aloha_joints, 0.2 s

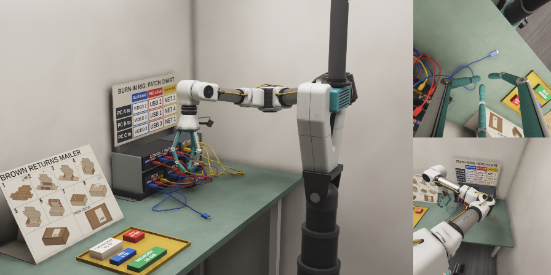R joints 74 31 -73 110 83 -96 -25, 533 -31 172, -4 12 -99, -18 98 13, 21, tips 0 -11 200, 21 12 199, -13 8 200. Torso joints 418. Base. Camera -510 1583 781, 50 -83 -25, -86 -51 0
[1.295, 0.543, -1.277, 1.913, 1.449, -1.680, -0.433, 0.12, 0.000, -0.011, 0.200, 0.021, 0.012, 0.199, -0.013, 0.008, 0.200, 0.418, 0.000, 0.000, 0.000]

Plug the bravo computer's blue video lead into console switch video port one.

[1.289, 0.509, -1.347, 1.972, 1.436, -1.673, -0.768, 0.12, 0.000, -0.011, 0.199, 0.021, 0.012, 0.199, -0.013, 0.008, 0.199, 0.417, 0.000, 0.000, 0.000]
